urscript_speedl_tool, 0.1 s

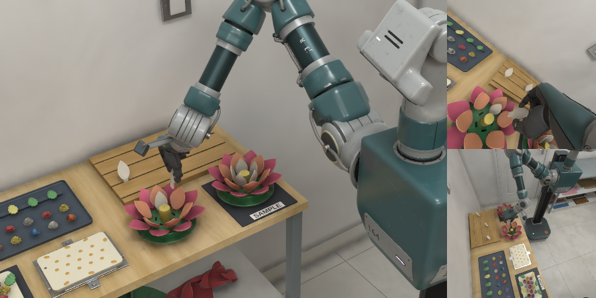R -158 907 1223, 3 100 8, -46 -6 89, 14, tips 15 27 124, 15 67 125, 7 44 64, -10 41 58, -22 41 52. Base. Camera 1035, -3 57 82, 100 5 0

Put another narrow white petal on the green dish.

speedl(in_tool([0.026, -0.021, 0.013, -0.03, 0.03, -0.51]), a=5)
rq_move(255)
set_thumb([0.000, 0.000, 0.000])
set_index([0.000, 0.000, 0.000])
set_middle([0.000, 0.000, 0.000])
set_ring([0.000, 0.000, 0.000])
set_little([0.000, 0.000, 0.000])
set_base([0.000, 0.000, 0.00])
